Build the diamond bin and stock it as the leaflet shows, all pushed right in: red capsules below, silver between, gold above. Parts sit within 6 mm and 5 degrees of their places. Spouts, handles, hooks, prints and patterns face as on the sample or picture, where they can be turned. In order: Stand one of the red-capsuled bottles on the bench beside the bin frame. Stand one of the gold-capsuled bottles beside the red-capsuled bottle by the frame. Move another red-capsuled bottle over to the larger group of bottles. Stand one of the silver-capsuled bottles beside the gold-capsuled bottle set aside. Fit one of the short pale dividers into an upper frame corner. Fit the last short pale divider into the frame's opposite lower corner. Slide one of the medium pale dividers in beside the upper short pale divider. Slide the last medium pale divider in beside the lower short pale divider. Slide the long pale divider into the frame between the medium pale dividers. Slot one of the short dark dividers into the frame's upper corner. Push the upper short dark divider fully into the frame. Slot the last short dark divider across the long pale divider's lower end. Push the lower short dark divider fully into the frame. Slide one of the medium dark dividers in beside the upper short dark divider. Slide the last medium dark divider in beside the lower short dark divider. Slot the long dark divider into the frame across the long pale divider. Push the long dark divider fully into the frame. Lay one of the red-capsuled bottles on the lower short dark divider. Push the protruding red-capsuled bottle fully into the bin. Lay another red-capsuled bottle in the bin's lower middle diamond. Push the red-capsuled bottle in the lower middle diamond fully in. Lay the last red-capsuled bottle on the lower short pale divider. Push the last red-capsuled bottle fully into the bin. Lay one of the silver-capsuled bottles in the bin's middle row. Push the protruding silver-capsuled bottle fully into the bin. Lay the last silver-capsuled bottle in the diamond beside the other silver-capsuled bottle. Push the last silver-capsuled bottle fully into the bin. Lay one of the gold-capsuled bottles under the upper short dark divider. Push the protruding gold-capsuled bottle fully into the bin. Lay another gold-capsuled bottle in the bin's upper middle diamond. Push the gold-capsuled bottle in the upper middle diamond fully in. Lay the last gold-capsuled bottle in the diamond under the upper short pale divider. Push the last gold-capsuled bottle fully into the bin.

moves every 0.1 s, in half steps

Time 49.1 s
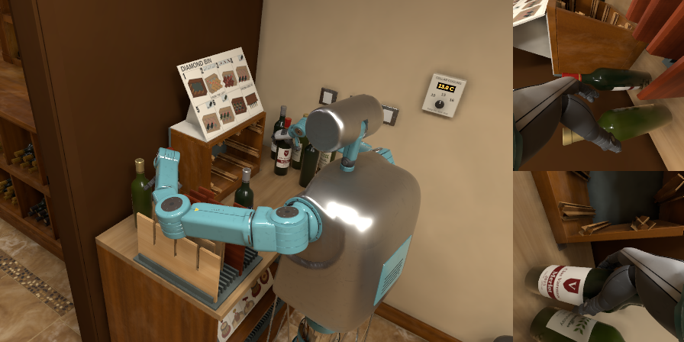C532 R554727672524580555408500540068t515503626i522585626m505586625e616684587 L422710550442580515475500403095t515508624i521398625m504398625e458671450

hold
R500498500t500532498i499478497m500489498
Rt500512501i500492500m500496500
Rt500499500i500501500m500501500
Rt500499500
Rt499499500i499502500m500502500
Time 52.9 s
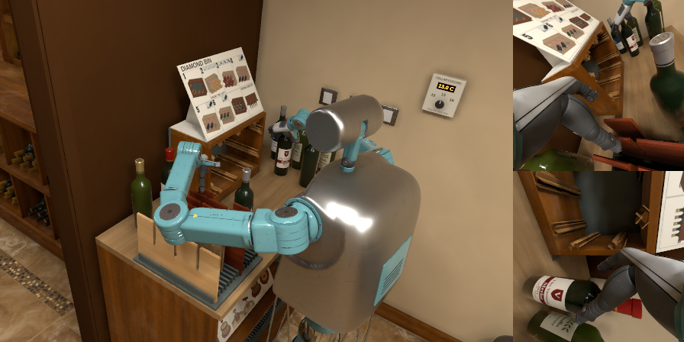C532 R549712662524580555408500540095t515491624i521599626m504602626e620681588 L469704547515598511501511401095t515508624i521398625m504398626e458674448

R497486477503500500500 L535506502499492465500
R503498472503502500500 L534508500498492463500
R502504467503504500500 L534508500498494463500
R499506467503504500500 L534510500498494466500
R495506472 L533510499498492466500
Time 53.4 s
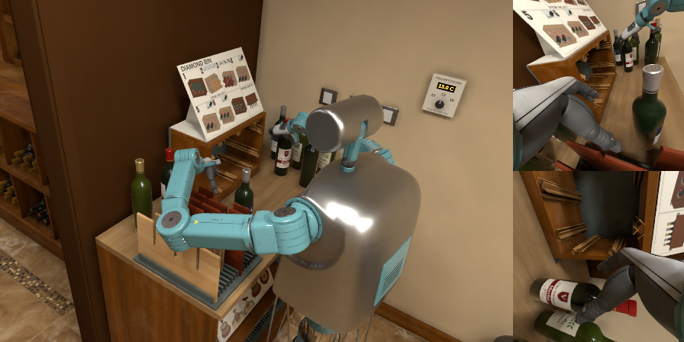C532 R549712654525578557409498542095t515491624i521599626m504602626e624681587 L480706548545588511511507401095t515508624i521398625m504398626e460680448

R493506476 L534512498496492465500
R490506479500498500500 L535514499496492465500
R492506483501496501500 L537518500498494469500
R493506487 L538524502499496479500
R493504490 L535528505499498487500
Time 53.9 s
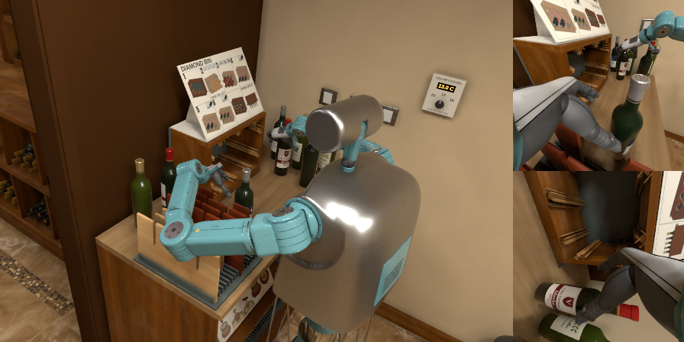C532 R547713649524578558409497541095t515491624i521599626m504602626e625683586 L490710548566574512518500402095t515508624i521398625m504398626e462688447

R496502493499498501500 L523520503
hold
hold
hold
hold
L511514503
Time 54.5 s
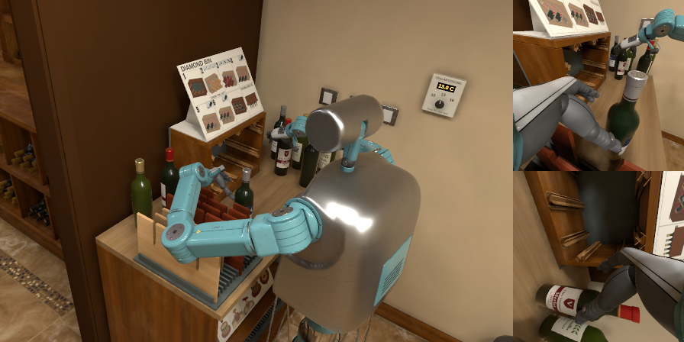C532 R547713649523578558408497540095t515491624i521599626m504602626e625683586 L492712548567573512518500402095t515508624i521398625m504398625e463690447

L524526505
L532534505
L534536506501498499500e510514502
L535538508
L534536506
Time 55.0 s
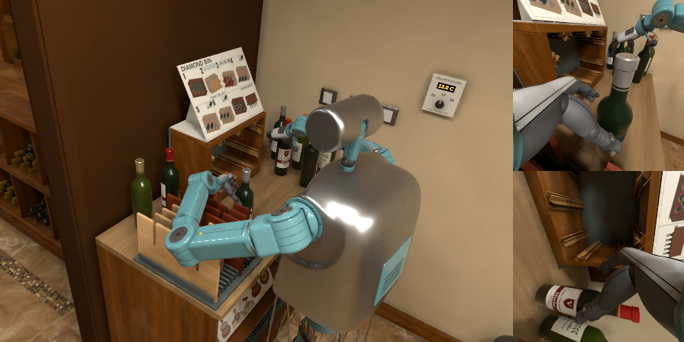C532 R547713649523578558408497540095t515491624i521599626m504602626e625683586 L500721550568572513519500402095t515508624i521398625m504398626e466694448

L532534505
L527528505
L517518503
hold
hold
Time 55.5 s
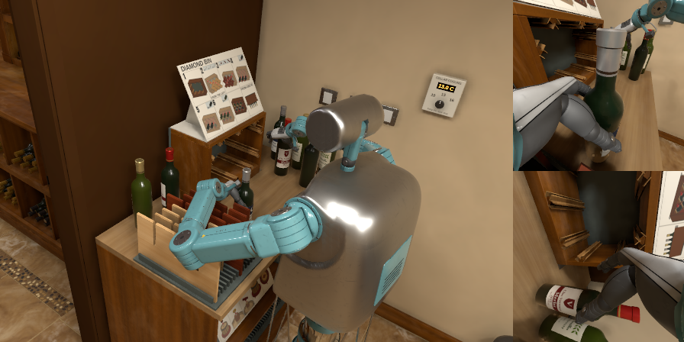C532 R547713649523578558408497540095t515491624i521599626m504602626e625683586 L506727551568572513519500402095t515508624i521398625m504398626e468697449

hold
Lt500493501i500503500m500504500
hold
Lt500494500i500504500m500504500
Lt500497500i500503500m500505500
Lt500497500i500504500
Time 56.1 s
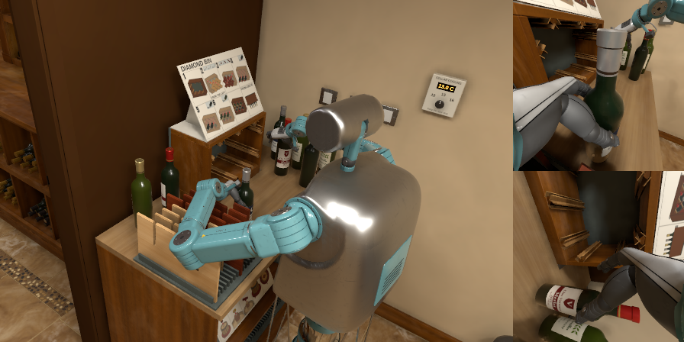C532 R547713649523578558408497540095t515491624i521599626m504602626e625683586 L506727551568572513519500402082t515501625i521403626m504404625e468697449

Lt500496500i500504500m500505500
Lm500505500
Lt500497500i500503500m500505500
Lt500497500i500503500m500505500
Lt500496500i500503500m500505500
Lt500501500i500503500m500500499
Li500503500m500499500
Li500504500
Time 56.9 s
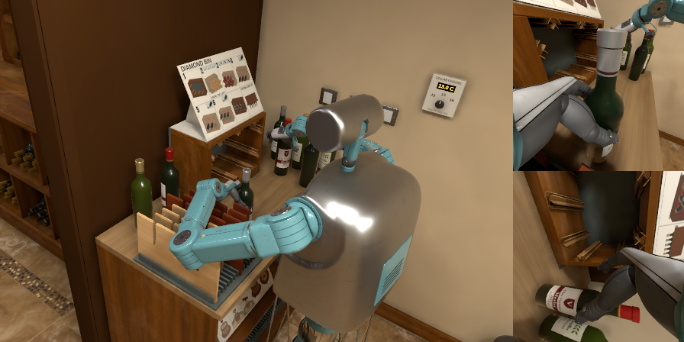C532 R547713649523578558408497540095t515491624i521599626m504602626e625683586 L506727551568572513519500402072t515497625i521411626m504410625e468697449

Lt500491500m500503500
Lt501474498i500514500m500510499
Lt502459493i499525498m500515498
Lt503456492i499528497m500516498
Lt503456490i499530495m500518497
Lt503456490
Li499530496
Li499529496
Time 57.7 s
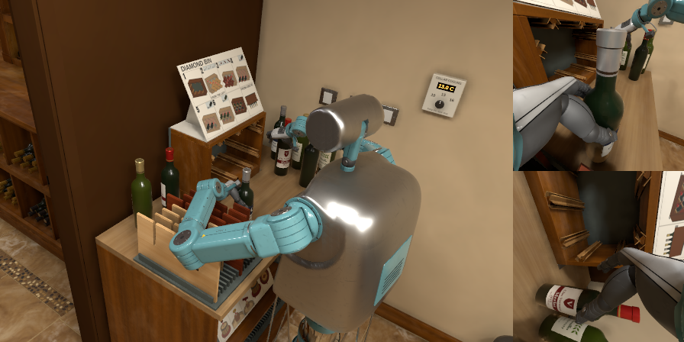C532 R547713649523578558408497540095t515491624i521599626m504602626e625683586 L506727551568572513519500402067t515494625i521412625m503412625e468697449

L499488499
L499470499
L494446503500498500500
L489424506501496499500
L479410507500492500500
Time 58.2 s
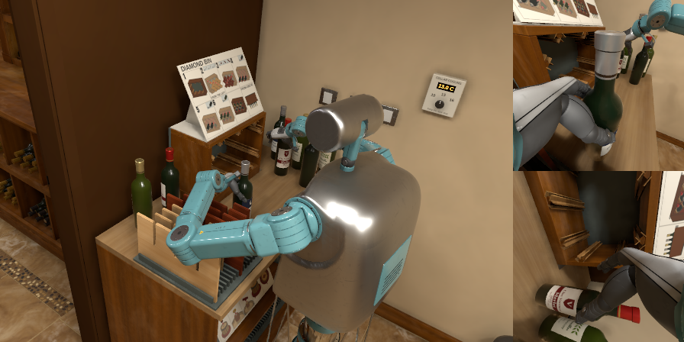C532 R547713649523578558408497540095t515491624i521599626m504602626e625683586 L504716551567573514521499402067t512494624i520412625m503411625e466693449

L467408509500488500500t508455490
R500500500 L459408512503484500500
L459414512500482500500e482454504
L460410514500484500500e483450508
L462410512500484500500e487452510
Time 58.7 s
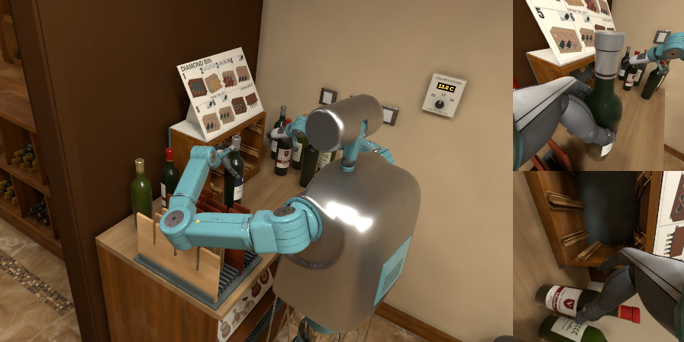C532 R547713649523578558408497540095t515491624i521599626m504602626e625683586 L494694555565573523535499406067t513494625i520412625m503411625e462682451

L462412512501484501500e489454508
L460414511501482501500e490452510
L456414509500482500500e491452508
L452414508501482499500e494452508
L445422501500480500500e493454498
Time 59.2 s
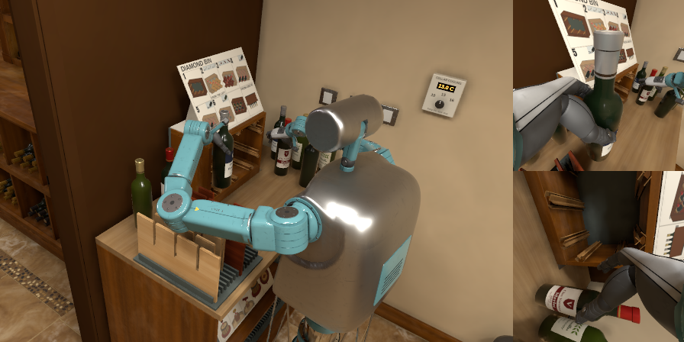C532 R547713649523578558408497540095t515491624i521599626m504602626e625683586 L482672558560572534550500413067t513494625i520412625m503411625e459669454

L436430492501476501500e492458491
L428440484501474501500e490466481
L424452476500474500500e490474476
L421468468500474500500t508455490e488478467
L421480462500474500500
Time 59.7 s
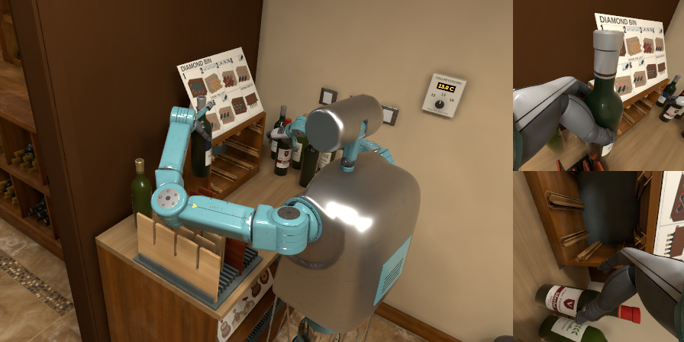C532 R547713649523578558408497540095t515491624i521599626m504602626e625683586 L461661553550573547569500428067t514494625i520412625m503412625e457661449

L420492458501474501500
L421500454501474501500
L423508452500476500500
L424510454500478500500
L424510454500478500500
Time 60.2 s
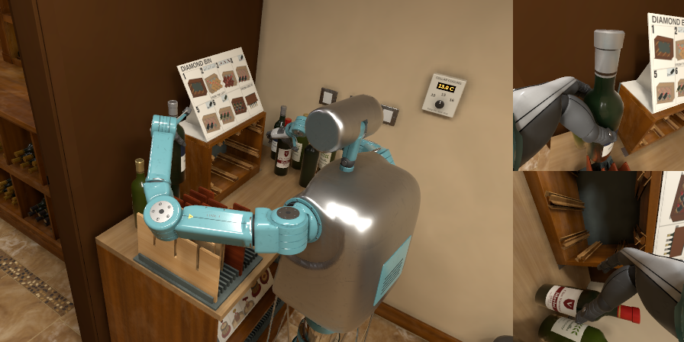C532 R546713649523578558408497540095t515491624i521599626m504602626e625683586 L440664542538572558584500445067t515494625i520412625m503412625e454663437

L426512452500476500500e496502459
L426516452499476501500e498500460
L427520454499476501500e499504467
L430528460500476500500e502514470
L433538462500478500500e502514473
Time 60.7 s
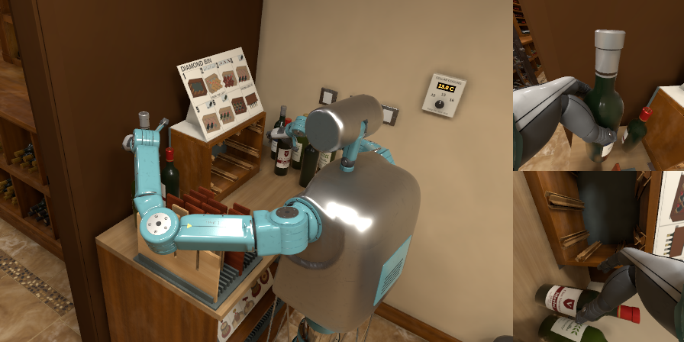C532 R546713649523578558408497540095t515491624i521599626m504602626e625683586 L419672531524573564594500465067t515494625i520412625m503412625e454665428

L438546468501478501500e502516479
L444556474501478501500e503520483
L452564480500480500500e504524490
L459570484500482500500e504528496
L466574491500484500500e506530500
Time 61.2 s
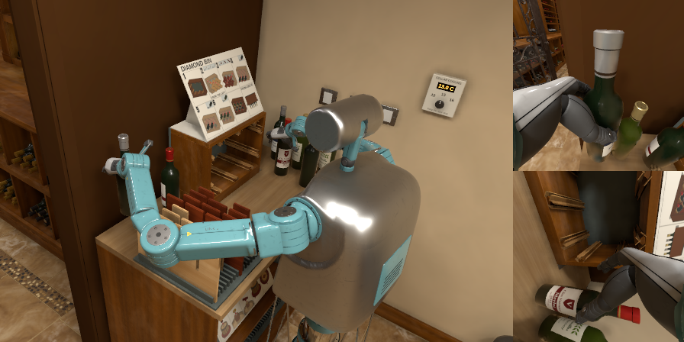C532 R546713649523578558408497540095t515491624i521599626m504602626e625683586 L404690525512572568599500483067t515494625i520412625m503412625e455671424

L475578497500486500500e506530506
L479580501500488500500e507532510
L482580501501488501500e507536516
L484578501500488503500e508532514
L489574503500490500500e510530519
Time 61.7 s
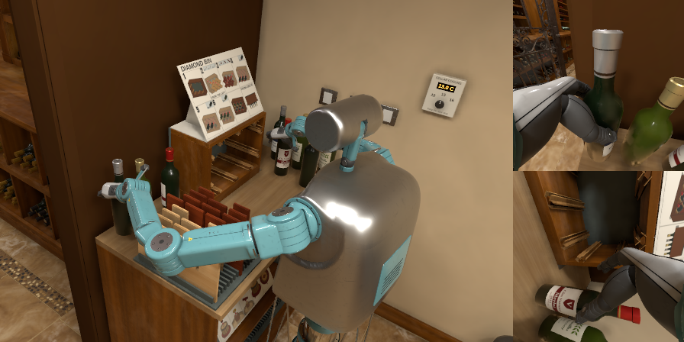C532 R546713649523578558408497540095t515491624i521599626m504602626e625683586 L398714526504573568600500494067t515494625i520412625m503412625e457681427

L492564500500494500500e510526516
L496552499t505455490m502517498e508522511
L499532499e504514507
Le501506501
L503494497
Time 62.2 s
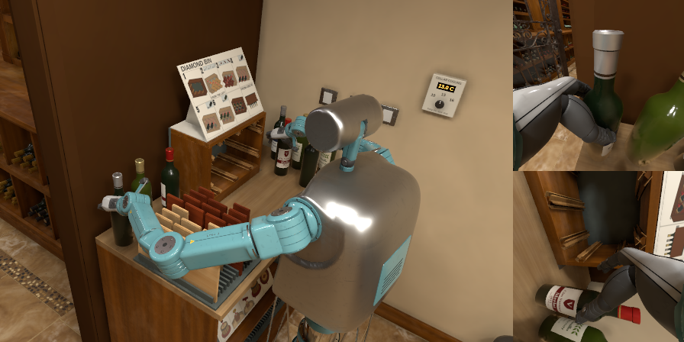C532 R546713649523578558408497540095t515491624i521599626m504602626e625683586 L397725526503573569600500496067t513494625i520412625m503411626e459686430

hold
hold
hold
hold
hold
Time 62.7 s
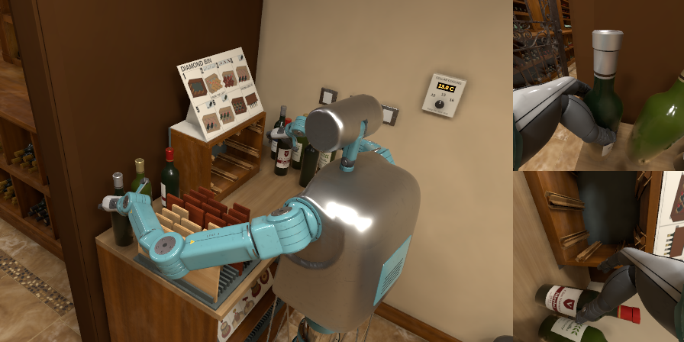C532 R546713649523578558408497540095t515491624i521599626m504602626e625683586 L397725526503573569600500496067t513494625i521412625m503411626e459686430

L501490499
L501488499
hold
Lt508455490
hold
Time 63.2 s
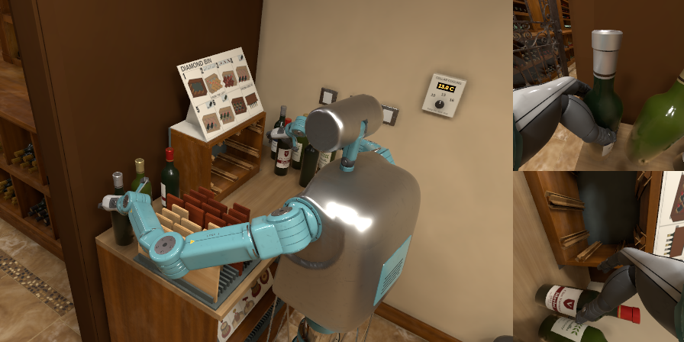C532 R546713649523578558408497540095t515491624i521599626m504602626e625683586 L397725526503573569600500496067t514494625i521412625m503411626e459686430

hold
L503494497
L503500497
L500504497
L500504497
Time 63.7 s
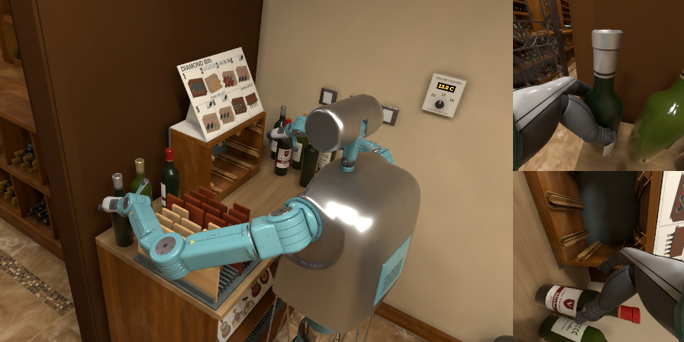C532 R546713649523578558408497540095t515491624i521599626m504602626e625683586 L397726526503573569600500496067t515494625i521412625m503412626e460687430

L501502499
L503506497
L503506497
L500492497
L500492497
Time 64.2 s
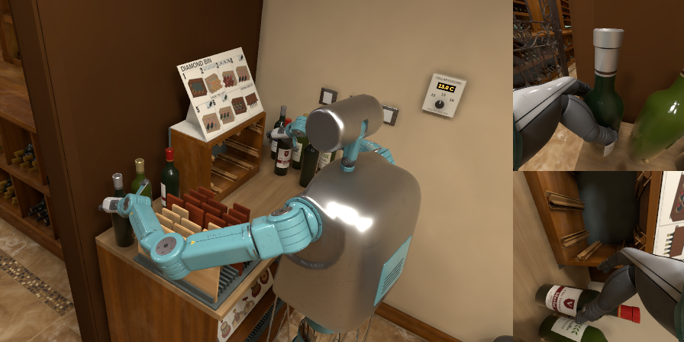C532 R547713649523578558408497540095t515491624i521599626m504602626e625683586 L397727526503573568600500496067t517494625i521412625m504412626e460687430

hold
Lt503455490
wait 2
L501500501t502474497i499516499m500509499
Lt501498500i500502500m500501500
L501498499t500501500i500499500m500499500
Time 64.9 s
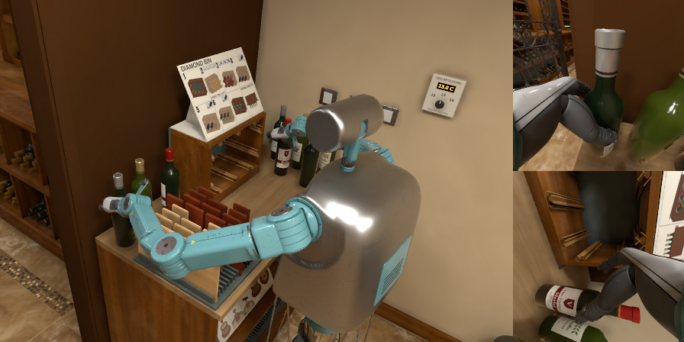C532 R547713649523578558408497540095t515491624i521599626m504602626e625683586 L397727527503573569600500496070t516496624i521412625m503411626e460687431

Lt501501500i500498500m500498500
Lt501500500i500498500m500498500
Lt501501500i500497500m500497500
Lt500507500i500492500m500492500
Lt499512499i500489500m500488500
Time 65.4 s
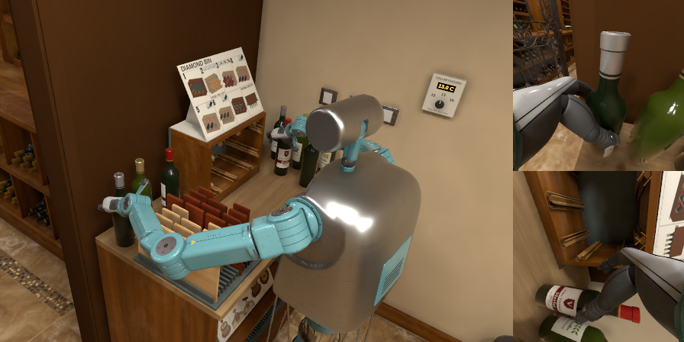C532 R547713649523578558408497540095t515491624i521599626m504602626e625683586 L397726526503573569600500496082t517502624i521405626m503405626e460687430

Lt499511499m501488500
Lt499505500i500494500m501494500
Li500499500
hold
Lt500499500
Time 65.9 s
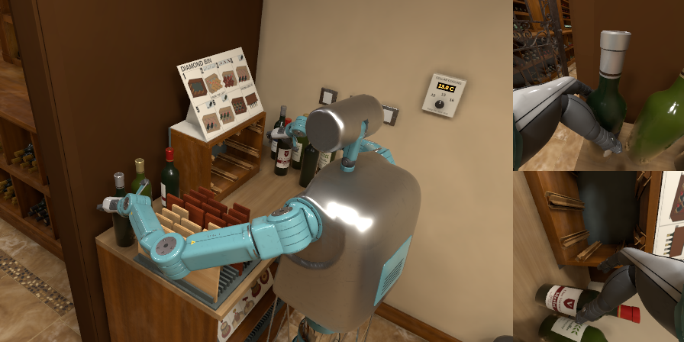C532 R547713649523578558408497540095t515491624i521599626m504602626e625683586 L397727526503573569600500496096t516509624i521400626m504397626e460687430

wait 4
L500502500
L500504500
hold
hold
hold
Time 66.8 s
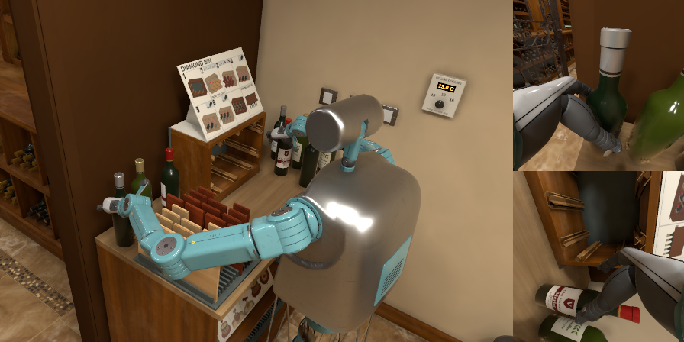C532 R547713649523578558408497540095t515491624i521599626m504602626e625683586 L397727526503573569600500496095t516509624i521400626m504397626e460687430

R489498477497492500500t500507501i500500499m500496500 L500496497
R478496452496484499500t500513501i500494499m500490500 L499494496
R470494426494476497500t500513500i500494499m500489500 L499492493
R463494410492468497500t500510500i500495499m500489500 L499490490
R457494402490466498500t500510500i500493499m500488500 L500490489
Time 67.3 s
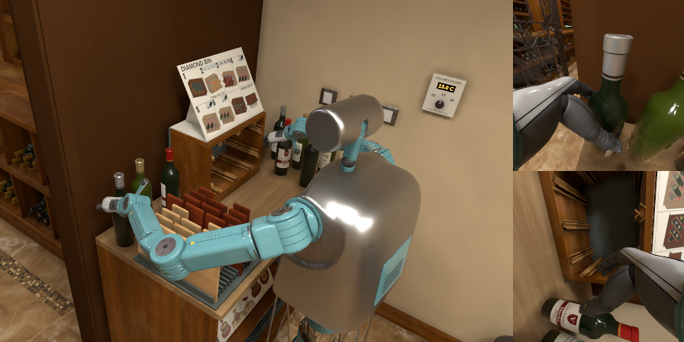C532 R540712634514581558403500523072t515505625i521592626m504591626e626682586 L397725525503573569600500496095t516509624i521400626m504397626e459687429

R456492400489466500500t500512500i500490500m500488500 L500490489
R456492398487466498500t500511500i500490500m500488500 L500488489
R457492399487468498500t500509500i500489500m500488500 L499486487
R457494399484468501500t500509500i500489500m500487500 L497484486
R457494402483468503500t500509500i500488500m500487500 L499484484
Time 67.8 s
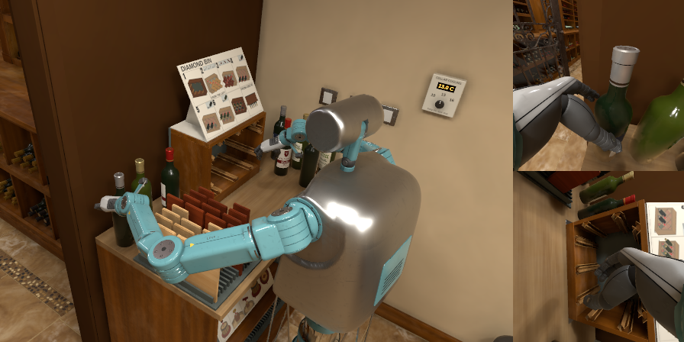C532 R528710606497587550400501493041t515519625i521577626m504572626e623684586 L397722521503573569600500496095t516509624i521400626m504397626e459685425

R457492402483470503500t500510500i500487500m500494500 L500484486
R459492400482472504500t500504500i500493500m500495500 L499484484
R459494400480472505500t500505500i500494500e466508500 L499484484
R459494400480472505500t500503499i500497499m500497499 L499484484
R460492399479474504500t501510497i500493498m500496498 L500484486
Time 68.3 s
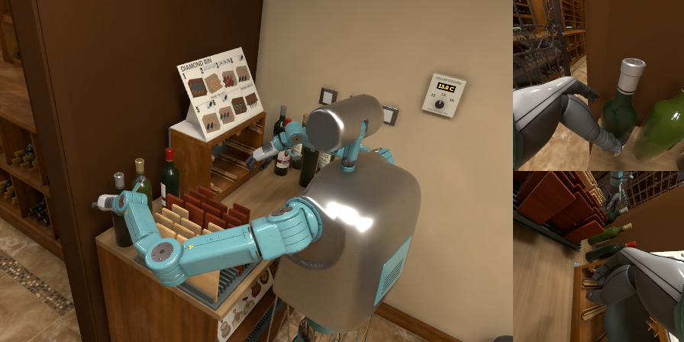C532 R516709578483593532406494466021t515529625i521564626m504563626e613687586 L397718517503573569600500496095t516509624i521400626m504397626e459683420

R460492399479476504500t500502500i500499500m500500499 L500484486
R459492400480476500500m500501500 L499484484
R459492400483474497500m500502501 L499482484
R459492400484474496500 L499482484
R460492399486476494500 L500482486
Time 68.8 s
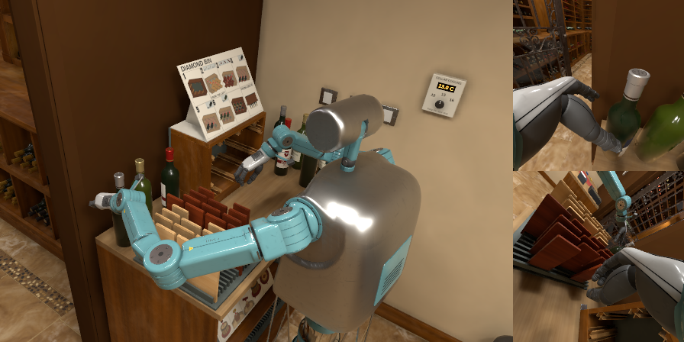C532 R505707550479597511416488447018t515531625i521563626m504563625e596691582 L397713513503573569600500496095t516509624i521400626m504397626e458681416

R459488398489476491500 L499480490499502501500
R457488399490476490500 L496478493499504501500
R457488399493476490500 L496480496499504501500
R459488398496474487500 L497482497497504503500
R457488396496474484500 L499482499497506503500
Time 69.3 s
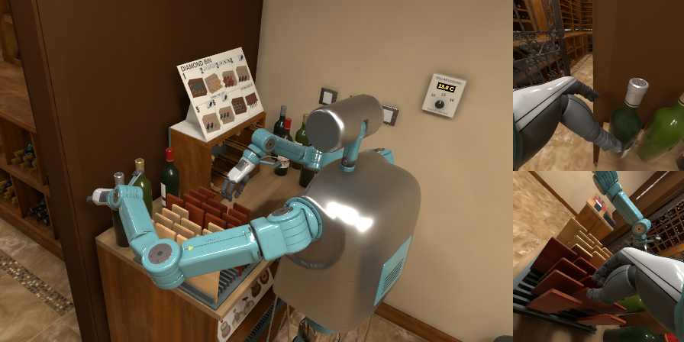C532 R494704522488599500430491430018t515531625i521563626m504564625e572688573 L396708511503574567600502493095t516509624i521400626m504397626e458678415

R456488398496476484500 L497486497
R459494400496476487500 L497490497499502501500
R463504408497478489500e433472440 L499490499499502501500
R475524437497484491500e459476464 L499490499499504501500
R486538469499492496500e487488487 L499492499
